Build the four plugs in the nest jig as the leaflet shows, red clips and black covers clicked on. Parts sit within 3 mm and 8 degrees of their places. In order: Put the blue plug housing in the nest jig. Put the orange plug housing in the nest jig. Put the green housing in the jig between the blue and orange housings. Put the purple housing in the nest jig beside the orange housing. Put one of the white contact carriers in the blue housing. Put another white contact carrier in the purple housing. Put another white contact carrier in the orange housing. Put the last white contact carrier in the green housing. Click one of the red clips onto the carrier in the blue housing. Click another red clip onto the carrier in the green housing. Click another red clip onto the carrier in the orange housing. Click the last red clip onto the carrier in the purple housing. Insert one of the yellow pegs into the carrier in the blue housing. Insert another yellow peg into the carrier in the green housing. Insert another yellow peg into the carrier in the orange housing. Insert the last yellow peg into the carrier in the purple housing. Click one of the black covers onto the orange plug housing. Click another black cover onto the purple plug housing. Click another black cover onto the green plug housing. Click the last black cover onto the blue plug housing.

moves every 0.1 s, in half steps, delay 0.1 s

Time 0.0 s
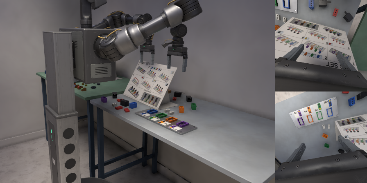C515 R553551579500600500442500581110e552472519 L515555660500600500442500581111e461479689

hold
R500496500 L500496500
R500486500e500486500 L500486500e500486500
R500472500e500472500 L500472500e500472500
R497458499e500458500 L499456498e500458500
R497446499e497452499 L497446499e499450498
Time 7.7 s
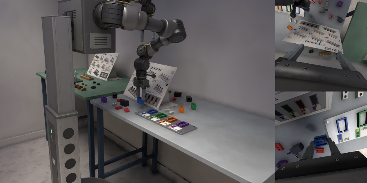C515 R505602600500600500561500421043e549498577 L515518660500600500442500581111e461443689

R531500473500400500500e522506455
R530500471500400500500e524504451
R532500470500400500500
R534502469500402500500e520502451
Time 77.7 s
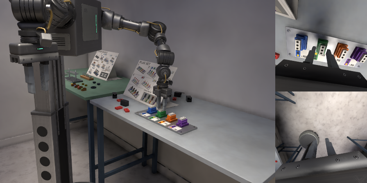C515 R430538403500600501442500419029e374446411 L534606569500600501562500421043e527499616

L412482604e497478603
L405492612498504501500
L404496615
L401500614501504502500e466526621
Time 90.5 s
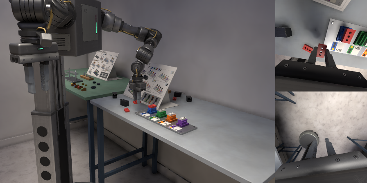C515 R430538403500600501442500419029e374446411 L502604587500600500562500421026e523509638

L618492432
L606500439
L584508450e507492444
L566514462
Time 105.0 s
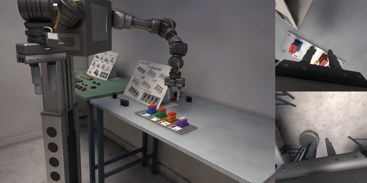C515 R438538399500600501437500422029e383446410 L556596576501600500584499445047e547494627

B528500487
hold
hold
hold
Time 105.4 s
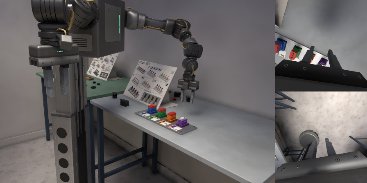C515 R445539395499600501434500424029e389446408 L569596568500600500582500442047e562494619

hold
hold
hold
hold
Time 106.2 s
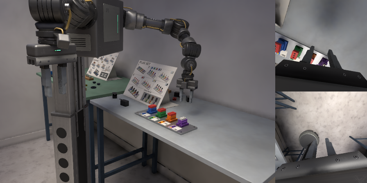C515 R444538395500600501435500424029e389446408 L568596568501600500582500442047e561494619

L512490514500498500500
L522478534
L545478569500494500500
L562488598500490500500
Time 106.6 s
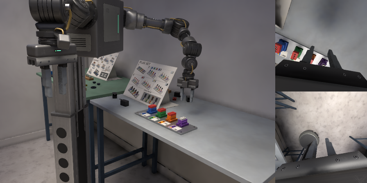C515 R444539395500600501435500424029e389446408 L570594571501600500582500443047e561493622

L575502623500486500500
L577510631500484500500e480490578
L566514637500484500500
L554512639500482500500
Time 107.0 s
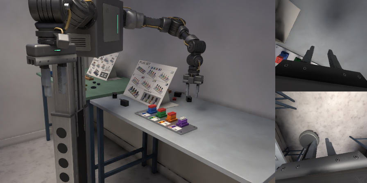C515 R444538395500600501435500424029e389446408 L583593592500600500586500450047e559491636

L531512642500482500500
L509514644500480500500
L481516645500482500500
L459516643500482500500e444494596
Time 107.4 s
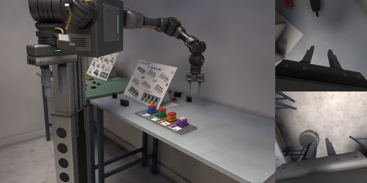C515 R444538395500600501435501424029e389446408 L591596619500600500592500460047e553491651

L440516637500482500500
L430518626500484500500
L426526613500486500500
L432532598500488500500
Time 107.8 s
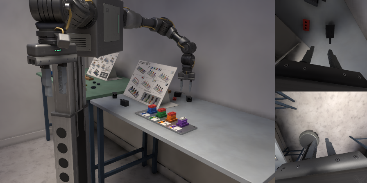C515 R444538395500600501435500424029e389446408 L581599645500600500596500471047e541490670

L445538576500492500500
L459540555500494500500
L476536533
L487530518
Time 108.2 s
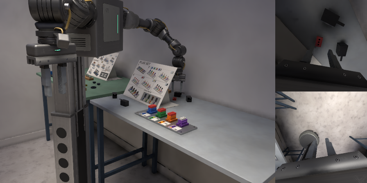C515 R444538395500600501435500424029e389446408 L570606661500600500597500477047e531493680

L497518506
L497510504
L500504500
hold
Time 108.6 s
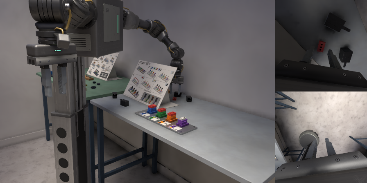C515 R444538395500600501435500424029e389446408 L568610663500600500598500478047e530495680

hold
hold
L499514498
L500528496
L500540496
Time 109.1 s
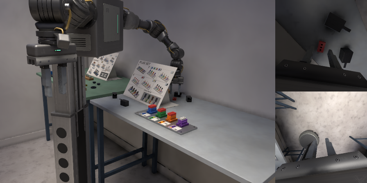C515 R444538395500600501435500424029e389446408 L568611663500600500598500478047e531496680

L501540497
L499534498
L500522500502500499460
L500510500502500499460
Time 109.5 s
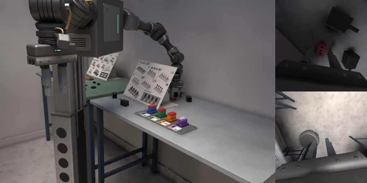C515 R444538395500600501435500424029e389446408 L568619662499600500598500478047e532500677

L498502501500500500460
L498500501500500500460
L500500500
hold
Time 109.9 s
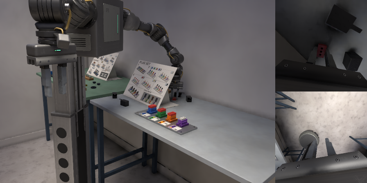C515 R444538395500600501435500424029e389446408 L568620662500600500598500478026e533501676

L502496499
L504478495500502500500
L510458484e505470504
L533444451500506500500
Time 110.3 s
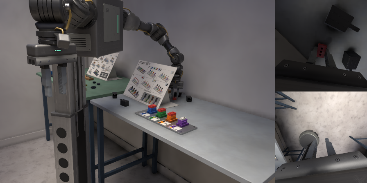C515 R444538395500600501435500424029e389446408 L569618662500600501597500477026e533501677

L557444414500510500500
L580452384500514500500
L586464374501516502500
L589472371501518502500
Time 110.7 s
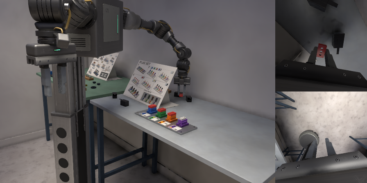C515 R444538395500600501435500424029e389446408 L580608646500600500596500471026e540496671

L589476371500520500500e575498380
L587478372499520498500
L586480370499522498500
L572484368500522500500
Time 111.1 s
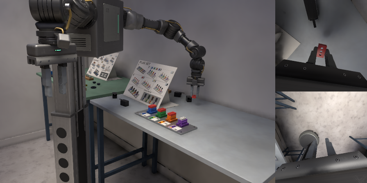C515 R444538395500600501435500424029e389446408 L596603621500600500591500459026e553495649

L558488364500524500500
L524492364502524499500
L488496364502524499500
L450498368500522500500e506492438
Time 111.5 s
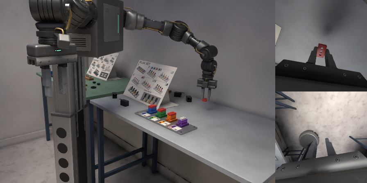C515 R444538395500600501435500424029e389446408 L605601595500600501583501445026e560497623

L425498372500522500500e504490451
L408500379497522499500e503492462
L400500381498520501500
L395500383498518501500
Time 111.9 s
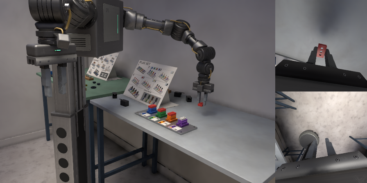C515 R444538395500600501435500424029e389446408 L591601571500600500574500433026e561496612

L396502385500518500500
L400506394500516500500
L409508403501514502500
L424512422501510502500
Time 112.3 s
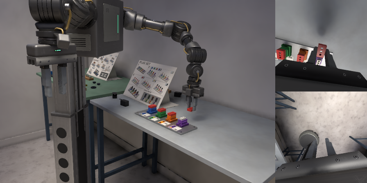C515 R444538395500600501435500424029e389446408 L571602549501600500567500425026e561498601

L441516438e487514444
L463518463500504500500
L477518478
L490512489
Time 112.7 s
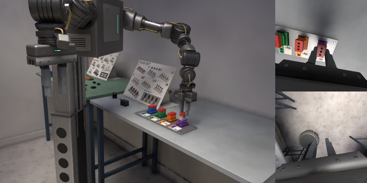C515 R444538395500600501435500424029e389446408 L561605539500600501563501422026e558501590

L495508496
hold
hold
hold
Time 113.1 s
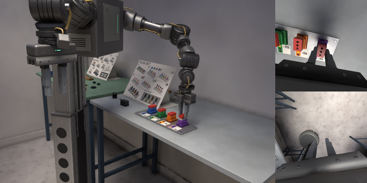C515 R444538395500600501435500424029e389446408 L560606538500600501563501422026e557503588

L505500502
L508502503499498498500
hold
L504500503
hold
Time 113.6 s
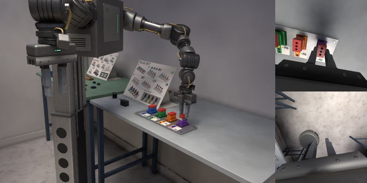C515 R444538395500600501435500424029e389446408 L561606538501600500564500423026e557503588

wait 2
L496500497
L493500495500502500500
hold
L495502498
